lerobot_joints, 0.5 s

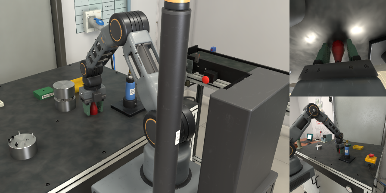R joints 12 36 99 0 44 0, 528 -101 19, 2 -1 -100, -21 -98 0, 48. Torso joints 501. Base. Camera -399 625 660, 59 -67 -44, -74 -67 3
{"j1.pos": 12.1, "j2.pos": 35.6, "j3.pos": 99.3, "j4.pos": -0.3, "j5.pos": 44.1, "j6.pos": 0.3, "grip.pos": 51, "t1.pos": 500.7, "forward.pos": 0.0, "left.pos": 0.0, "turn_left.pos": 0.0}

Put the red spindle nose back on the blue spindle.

{"j1.pos": 12.1, "j2.pos": 35.6, "j3.pos": 99.3, "j4.pos": -0.3, "j5.pos": 44.1, "j6.pos": 0.3, "grip.pos": 0, "t1.pos": 500.7, "forward.pos": 0.1, "left.pos": 0.0, "turn_left.pos": 0.0}
